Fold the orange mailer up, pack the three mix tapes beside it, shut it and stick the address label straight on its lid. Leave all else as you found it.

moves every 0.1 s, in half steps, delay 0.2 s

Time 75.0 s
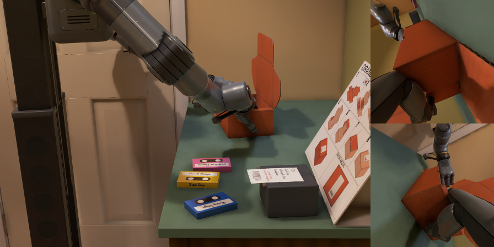C518 R546630634544585528489474596016t516533622i525565623m506566624r486566621e489555530 L548621685594529518479510597000t515463608i524450608m506455564r486457556e429557725

R502508498501500494500
R502510498501500494500t505526490i499490498m500489497
R501512496499500494500
R501514496499500494500i499490497r500494498
R501516496500500492500
R501518496498500492500m500491496
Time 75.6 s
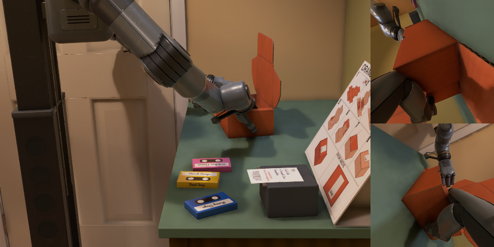C518 R546630634546584527489476596014t517534622i525564624m506565625r486566621e487556530 L548621685594529518479510597000t515463608i524450608m506455564r486457556e429557725

R501522496498500492500
hold
Rt504527489i499490497r500498500
hold
hold
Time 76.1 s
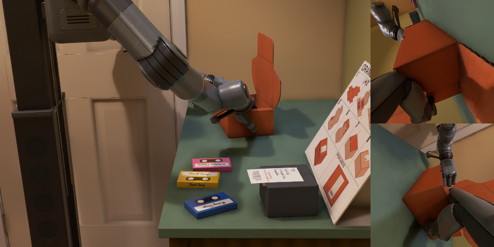C518 R546630634548584525489478597013t517534623i525563623m506564624r486565620e486557530 L548621685594529518479510597000t515463608i524450608m506455564r486457556e430557725

R502518498495500495500t502515495i500494498m500495498r500498499
R500514502489498496500t500501500i500499500m500499500r500499500
R502510508485498497500t500499500i500501500m500501500r500501500
R500506512479498498500t500499500i500501500m500502500r500502500
R501500514480498500500t501499500i500502500m500502500r500503500
R500496512486498501500t501499500i500502500m500503500r500504500
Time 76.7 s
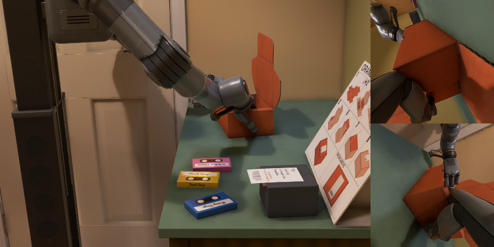C518 R546631634548586518488486598017t516531623i525565624m506565625r486565621e488557531 L548621685594529518479510597000t515463608i524450608m506455564r486457556e429557725

R502498508492500500500t500493499i501509500m500507500r499508500
Rt500492499i501511500m500507500r499506500
R500502502t500492499i501511500
Rt500496500i501508501
Rt500500501i500503501
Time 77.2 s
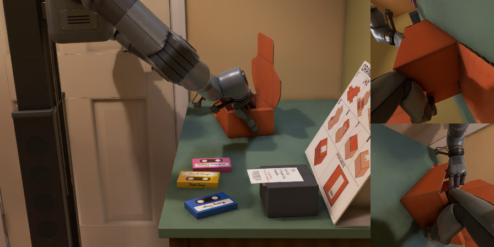C518 R546630636548587509488497599034t517522623i526574624m506572625r485573621e491555535 L548621685594529518479510597000t515463608i524450608m506455564r486457556e429557725

Ri500497501
R502502500500500502500t500505501r500496500
R502502498502500502500t500505500i500495500
Rt500505500i500499500r500496500
R502502498502500500500t500505500r500496500
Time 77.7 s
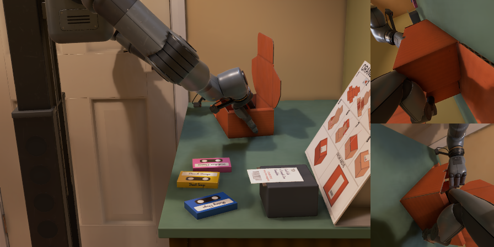C518 R546630636548587509488497599041t517520624i526579625m506574625r485574621e491555534 L548621685594529518479510597000t515463608i524450608m506455564r486457556e429557725

R504500497504500501500t500504500r500496500
Rt500505500r500496500
R502502498504500501500t501509497i499493499m500497499r500501500
R503502495510500500500t502520493i499487497m500493498r500502500
R503502495513500502500t503529489i499483496m500491498
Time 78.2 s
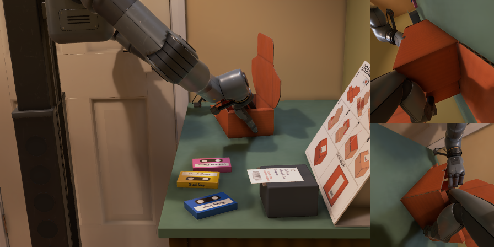C518 R546630635548587511488494599034t517526624i526578625m506574625r486568621e491555533 L548621685594529518479510597000t515463608i524450608m506455564r486457556e429557725

R502500498515500503500t503525490r500499500
R498498502515500503500t503523491i499488497m500493498r500496499
R498498502515498501500m500492498
R500500500516498501500t504524491i499489498r500496499
R500502498516498501500t504526490m500493498
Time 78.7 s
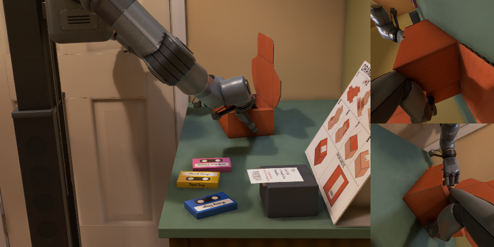C518 R546631633546586520489483598016t516535622i525567623m506568623r486568621e489555531 L548621685594529518479510597000t515463608i524450608m506455564r486457556e429557725

R502502498512498500500t504526489
hold
hold
R500504502r500496499
R500506502501500496500m500493497
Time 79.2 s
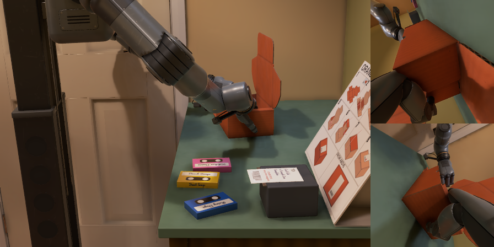C518 R546630633545585528489474596013t516536622i525565624m506566624r486567621e488555530 L548621685594529518479510597000t515463608i524450608m506455564r486457556e429557725

R500510502499500494500
R500512502498500492500
R500514500498502492500
R500516500497502493500t505526489i499490497m500491497
R500518502496500491500
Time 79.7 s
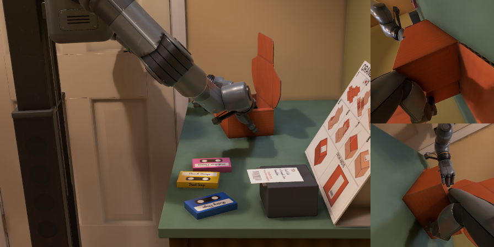C518 R546631633546584528488475596013t516536622i525565624m506566624r486567621e488555530 L548621685594529518479510597000t515463608i524450608m506455564r486457556e429557725

R500520502m500490497
R500520502498502490500t504526489i499488496m500492498
hold
Rm500492497
hold
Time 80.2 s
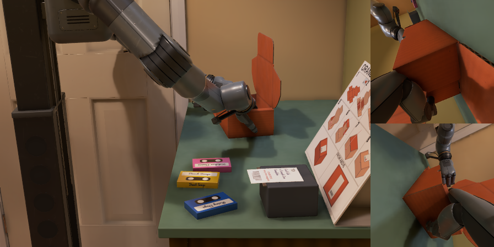C518 R546631633547584526488476596011t516537622i525564624m506565624r486567621e487556530 L548621685594528518479510597000t515463608i524450608m506455564r486457556e430557725

hold
R500522502
R498522502496500489500
hold
R498524502495502487500
R498526502495502487500
R499528504493500487500
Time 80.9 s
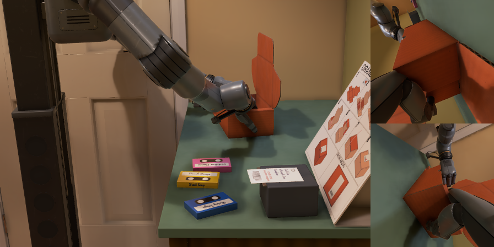C518 R546631633547584525488478597010t516538622i525563623m506565624r486567621e487556530 L548621685594528518479510597000t515463608i524450608m506455564r486457556e430557725

R499530504489500488500
R499532504489500488500
Rt504525488i499489496m500492497
Rr500498500
hold
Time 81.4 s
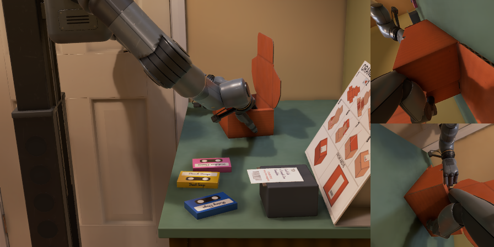C518 R546631632548585522488482598005t516540622i525560623m506562623r486565620e487556530 L548621685594528518479510597000t515464608i524450609m506455564r486457556e430557725

hold
Rt502513495i500495499m500497499r500499500
Rt500500499i500501500m500499500r500500499
Rt500499500m500501500r500501500
Rt500499500i500502500m500502500r500502500
Rt500499500i500503500m500503500r500503500
Rt500499500i500503500m500503500r500504500
Rt500498500i500503500m500503500
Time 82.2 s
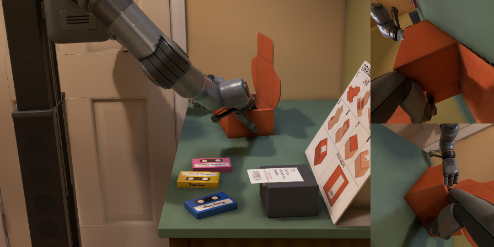C518 R546631633549585522488482598009t516537622i525561623m506563624r486566620e487557530 L548621685594529518479510597000t515463608i524450609m506455564r486457556e430557725

Rt500499499i500503500r500499500
Rr500497500
Rm500499500
R503524493494502491500t501503499i500499500r500499500
R502526491492502491500t501504499i500498500
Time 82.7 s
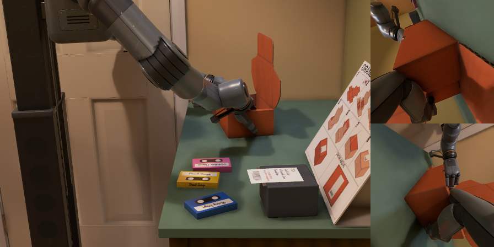C518 R546631634549584521487483598019t515531622i525566623m506567624r486567620e486558531 L548621685594529518479510597000t515463608i524450609m506455564r486457556e429557725

R502526489488500492500t501504499
R502526489486500492500i500498500
R504526489488500492500t501504500m500499500
R504526489488500490500
R504526487488500492500i500498499m500498499
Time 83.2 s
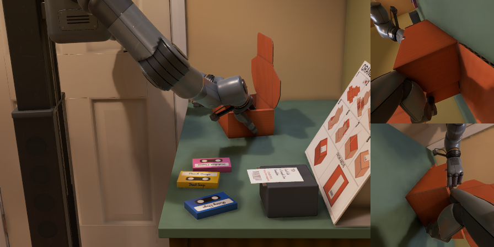C518 R546631633551585516487489599016t516534622i525566623m506566624r486566620e486558532 L548621685594529518479510597000t515463608i524450609m506455564r486457556e429557725

Ri500497499
hold
Ri500496499
Lt504482489
Rt500501499i500495499
R504530489
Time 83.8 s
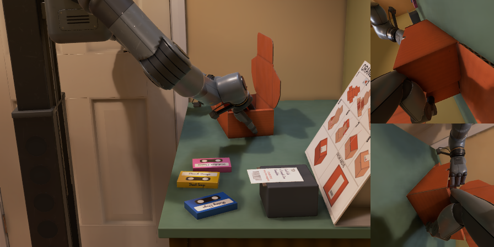C518 R546632633552585511487495599014t516535622i525566623m506566624r486566620e487558532 L548621685594529518479510597000t515463608i524450609m506455564r486457556e429557725

Rm500497499
R504530487i500495499
Rt501501500
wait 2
R504520491t502505499i500498500m500499500r500497501 L502510502504500499500
R503512493499502494500t502516495i499493499m500496499 L502510502502500502500
R502502500501502494500t504524490i499488497m500493498 L502510502500500502500
R501496504t503523490i499487496 L502510502501500504500
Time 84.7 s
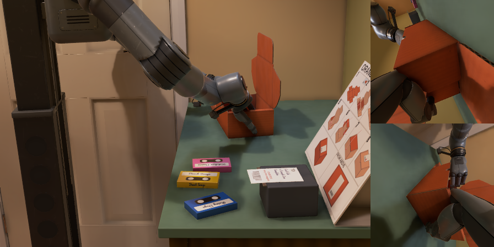C518 R546632633552585511487496599014t517535622i525565623m506565623r486565621e487558533 L548621685594530518479509597000t515463608i524450609m506455564r486457556e429557725

R501494506t503523490i499488496m500493498r500495498
R499496506t503523490m500495499r500495498
R501498504503498495500t503524489
Ri499491497m500495498
Rt503525488r500498500
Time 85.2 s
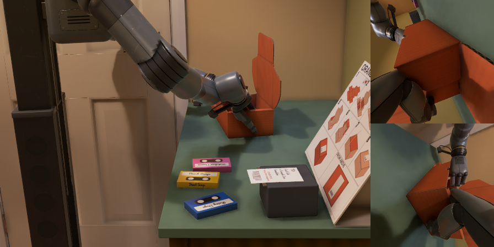C518 R546631633553584509489496599004t517539622i525559622m506560623r486561620e485559532 L548621685593531518478510597000t514463607i524450609m506455564r486457556e429557725

Rm500494498
R501502504
R501506504t502525489r500497499
R503510504m500495498
R503512504
R502516502t503526488
R502520502
hold
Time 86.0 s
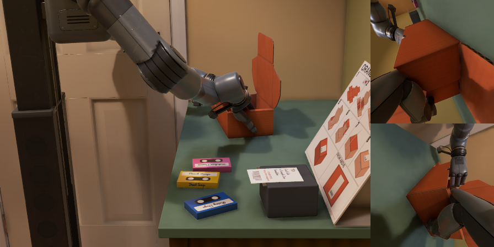C518 R546631633553584510488496599004t517538622i525558622m506559623r486560620e485560532 L548621685593531518478509597000t514463607i524450609m506455564r486457556e429557725

Rt504525488i499491496
hold
Ri499491497
Rt503520492i499493498m500496499
R502522502t501507498i500498499m500499500r500499500
R502524502t500499500i500501500m500501500r500501500
R502526502i500502500m500502500r500502500
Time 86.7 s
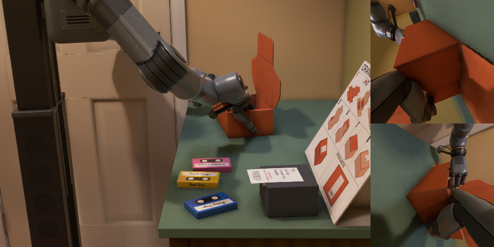C518 R546631633553584510488495599004t517538622i525558622m506559623r486560620e485560533 L548621685593531518478509597000t514463607i524450609m506455564r486457556e429557725

R504526499
R504526497m500500499
R503528495i500498500m500499500
Rt501505499i500497500
Rt501506498i500497499
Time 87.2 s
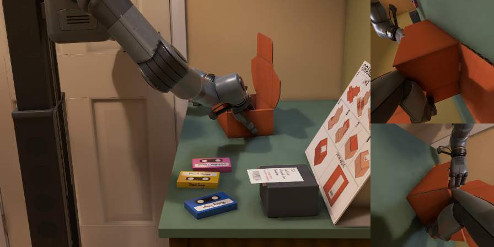C518 R546632634552584511488494599011t516532623i525559622m506560623r486561620e485560533 L548621685593531518478509597000t514463607i524450609m506455564r486457556e429557725

Rt502507498
Rt502508498i500499500
Rt502509498
R503530495t502510498
R503532495
Rt503511497
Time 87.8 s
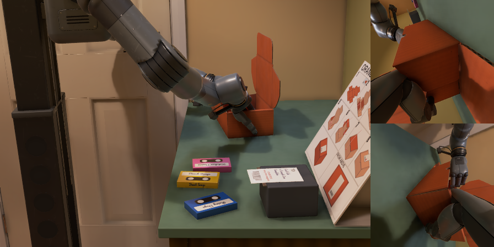C518 R546632634552585511488495599009t516533623i524556622m506559623r486561620e486559533 L548621685593531518478509597000t514463607i524450609m506455564r486457556e429557725

Rt503511497 L502508500
Rt504512497
Rt504512496
Rt504511496i500502500m500502500r500502500 Lt505483490i499515488
R503532495499500494500t504503498i501508501m500507501r499506500
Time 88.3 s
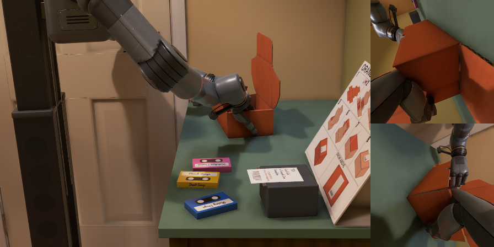C518 R546632634552585511488495599008t516533623i524556622m506559623r486561620e486559534 L548621685593531518478509597000t514463607i524450609m506455564r486457556e429557725

R503532493t504501499i501510502m500508501r499506501
R503532493497500494500t504499499i501509502m500506501r500505501
R504532491t503499500
R504532489497500493500t501498500r500501500
R504532487495500493500t500498500i500502500m500501500
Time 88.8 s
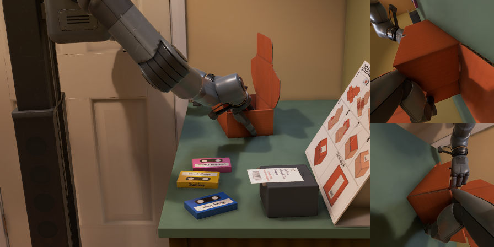C518 R545633634552585510488496599020t519530622i525566624m506567624r486568621e486560534 L548621685593531518478509597000t514463607i524450609m506455564r486457556e429558725

Rt500498500i500503500
Rt498497501i500503501
Rt498497501 L502508502
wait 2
R506534489i500504501
hold
R506536487
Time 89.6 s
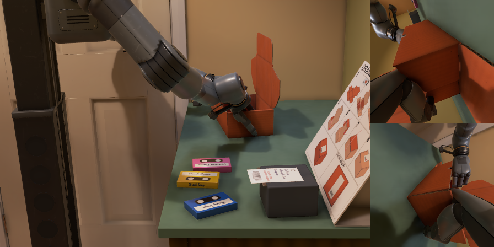C518 R545633634552585509487497599026t517526623i525567624m506568624r485569621e486560534 L548621686593531518478509597000t515463607i524450609m506455564r486457556e429557725

Ri500505501
hold
R506538487i501506501
hold
Ri501507502
hold
R504536489
R505536493i501508502
R503536495
R504536497i501510502
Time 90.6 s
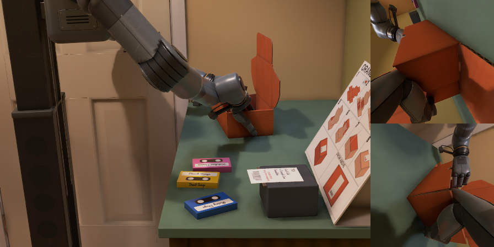C518 R545633635553585509487497599025t517525623i525566624m506568624r485569621e486560534 L548621685593531518478509597000t515463607i524450609m506455564r486457556e429557725

Ri501511502
Ri501513502
Ri501514502
Ri501515502
R505532493i501516503
R504522491502502498500i501516503
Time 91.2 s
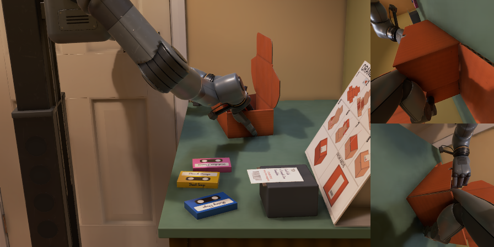C518 R545633635553584509487497599024t517525623i525564623m506568624r485569621e486560535 L548621685593531518478509597000t515463607i524450609m506455564r486457556e429557725

R504508487506502499500i502517503
R506496487508500500500i501515502
R506486487510500500500i501507500
R504488489i499492499
R501496496504500499500i499488498
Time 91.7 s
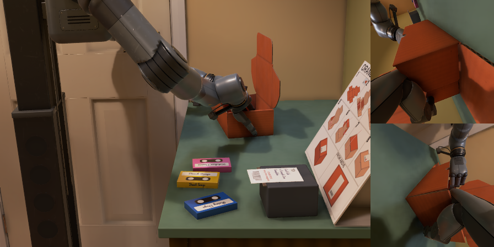C518 R546631634552585513488492599033t517525623i527581627m506568624r485569621e485560533 L548621686593531518478510597000t514463607i524450609m506455564r486457556e428558725

Ri499490498 L502508500
Ri500495499 L500508502
Rt499501500i500497500m500498500r500497500 L500508502t504487494i499512491
Rt499504500i500496500m500496500r500495500 Lt501496498i499505497
Rt500504500i500496500r500495500 Lt500501500i500499500
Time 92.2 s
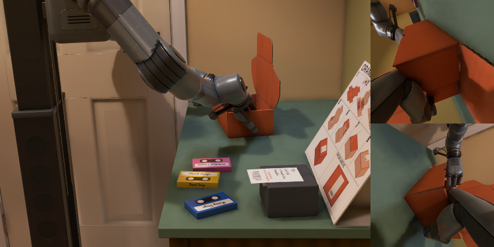C518 R546630633552584515488490599027t517525623i526570624m506568624r485569621e484559531 L548621686593531518478509597000t514463607i524450609m506455564r486457556e429557725

Rt500504500i500496500m500496500r500495500 Lt500501500
Rt500504500i500496500m500496500r500495500 Lt500502500i500497500
Ri500496500m500496500r500495500 Lt500502500i500497500
Rt500504500i500496500m500496500r500497500 Lt501506500i501492500m500500502r500501502
Rt500504500i500496500m500496500r500500499 Lt502511500i501487500m500501505r500501505
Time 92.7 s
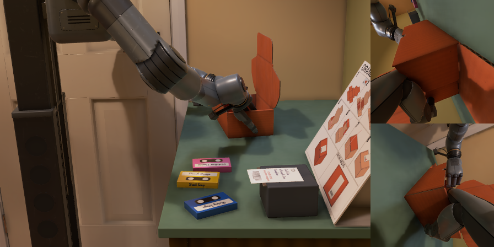C518 R546630633552584515488490599015t517531623i525563624m506562624r486561621e484559531 L548621686593532518478509597000t514466608i524448608m506455564r486457556e429558725

Rt500504500i500496500m500496500 Lt503519499i501484500m500502507r500502506
Rt500504500i500495500m500501500 Lt504519499i502485500m500501507r500502506
Rt500499500i500495500m500501500 Lt503516499m500500506r500501505
Rt500501500i500499500m500499500r500501500 Lt502511499
Rt501511497i500495498m500496499r500499500 Lr500500502
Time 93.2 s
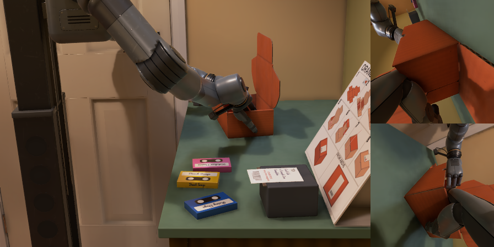C518 R546630633552584515488490599008t517535624i524558625m506559625r486561621e484559531 L548622686593532518478509597023t517483607i526430609m506457571r487460563e429558725

Rt502521492i499490495m500493497 Lt500504497m500500501
Rt503526489i499486494m500492496r500497499 Lt499502496r500500501
Rt503524490 L500498498t499500496
Ri499486494m500492497r500497499 L498486498t498500496e497492507
Rt504523490 L493466497t498500496e483492507
L489450498498500502500t499498498e461500497
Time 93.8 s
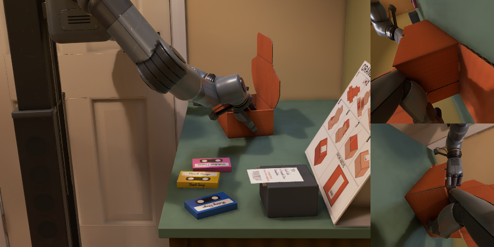C518 R546630633552584515488490599004t516537623i524557624m506558624r486560620e484559531 L548621686593532518478508597032t519489609i527425609m506456575r487460567e428558725

L486444501489496516500t499497499e437524468
L483444509480494532500t500496499e431546438
L485458519477490541500t500497500e452546440
L488474521477490541500e485528464
L495486517482492532500e502512487
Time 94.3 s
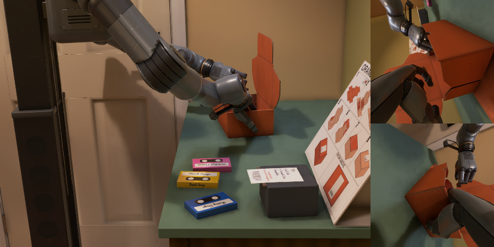C518 R546630633552584515488490599004t516537623i524557624m506558625r486560620e484559531 L545609686588545517474513596027t517484607i527425609m506456575r487460567e416562719

L498492511488494521500
L499496504
L498498500498500502500
hold
hold
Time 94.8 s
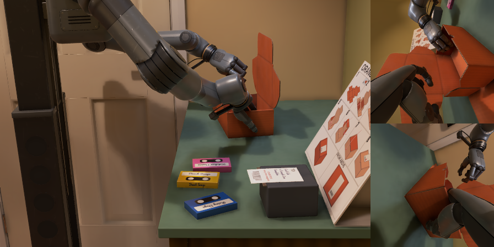C518 R546630633552584515488490599004t516537623i524557624m506558625r486560620e484559531 L543606690572567515464518592025t518482608i527425609m506456575r487460567e414566715

hold
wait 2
L498498500
hold
R498498500
hold
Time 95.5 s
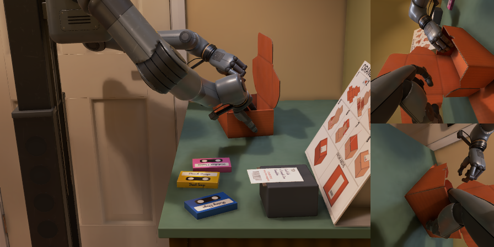C518 R546630633552584515488490599004t516537623i524557624m506558625r486560620e484559531 L542605690572567514465518592025t518482608i527425609m506456575r487460567e414565715

R500500500
R499496494 L500502498497498505500
R499486484 L497504496494498511500
R497486466 L495508495491498518500
R494492446500502500500 L495512493487496527500
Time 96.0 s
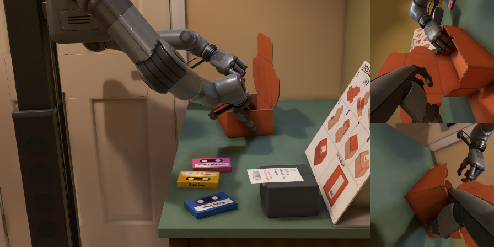C518 R546630632552584515488490599004t516537623i524557624m506558625r486560620e484559530 L542606690570570514463519591025t518482608i527425609m506456575r487460567e415565715

R491498432 L495516493482494532500
R494498428 L495516493480494532500
R494500430502502500500 L495516493482496534500
R492502430 L495518493482496534500
R492500430500502500500 L493524495482494532500
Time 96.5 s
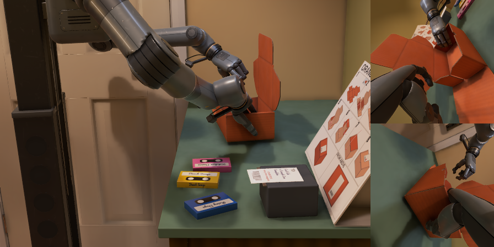C518 R544628618552584514489490599004t516537623i524557624m506558625r486560620e481553518 L540610688552585506455521587025t518482608i527425609m506456575r487460567e420566716

R492500428 L493536497484496532500
R491502434500502500500 L496548501487496525500
R495506442498502500500 L497552507493498516500
R498510460496502501500 L497548507495500507500
R499516482496502501500 L499538506498500502500
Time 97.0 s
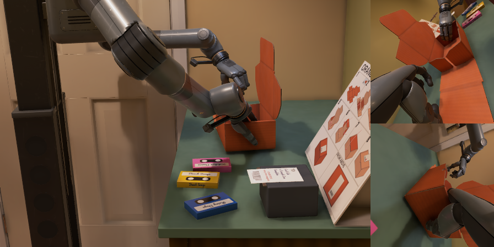C518 R542628597553584513491490599004t516537623i524557624m506558625r486560620e474546507 L538621687523597493445519581025t518482608i527425609m506456575r487460567e429566717

R499516496496500499500 L499524506
L498510502
hold
hold
hold
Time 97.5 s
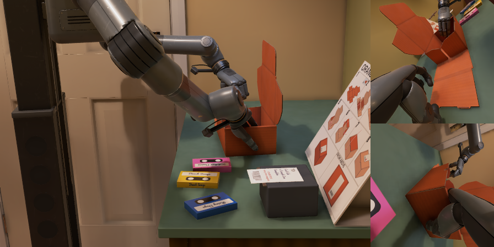C518 R542630593553584510491493599004t517537623i524557624m506558624r486560620e473545505 L537628688521597492445519581025t518482608i527425609m506456575r487460567e431567715

R500510500 L502516502498500500500
R500512500 L504532501498500498500
R500514500 L504542499498502498500
R500516500 L504542497
L504532491
R500516498 L505516485
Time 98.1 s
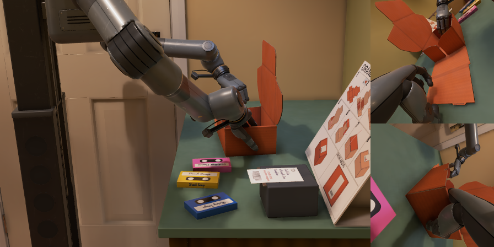C518 R542631593554584511491493599004t516537623i524557624m506558624r486559620e473545505 L537633688522597490445520581025t518482608i527425609m506456575r487460567e432568714

L503510483500500500500
Rt505523491m500492497 L501508484
L502508487t501500501
hold
hold
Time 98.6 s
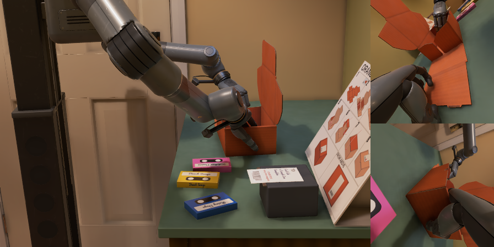C518 R541631593554584511491493599004t516537623i524557624m506558624r486559620e473545506 L538637685522597491446520582026t516483607i527425609m506456575r487460567e433570712

L502502491t503499501
L502496489
L502488489t504498500
L500480490496500499500
L500474490493500497500t504496498
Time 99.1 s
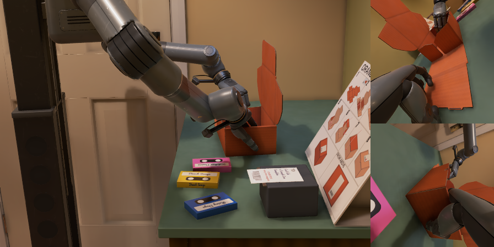C518 R541631593554584511491493599004t516537623i524556624m506557624r486559620e473545505 L538636685522597491446520582027t515484609i527425609m506456575r487460567e433570712

L501470485493498497500e487502496
L502466481491498496500t504495498e487502494
L502462477486500492500t504495498e485502495
L501456473484500489500t503495498
Rt506524490i499487495 L501454463481502487500
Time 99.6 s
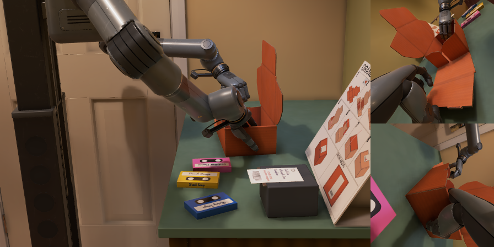C518 R541631593554584511491493599004t516537623i524556624m506557624r486559620e473545505 L538628683526596485447527580027t518484608i527425609m506456575r487460567e431569712

L500456449479510486500t502496499
L500464437479518486500
L501480431483522487500
L501496433489522488500t501499501
L497512456507516495500t500499501
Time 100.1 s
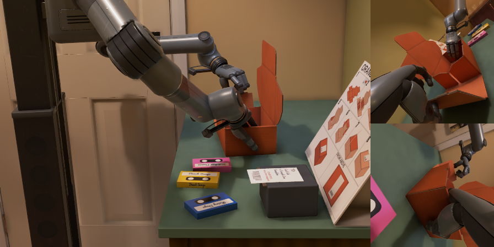C518 R542631593554584511491493599004t516537623i524556624m506557624r486559620e473545505 L538617670535588467459546578023t519480606i527425609m506456575r487460567e428570710

L496522478524510499500
L497518496529502502500
L499512506525498503500t501497499
L499506506515498501500m500501499
hold
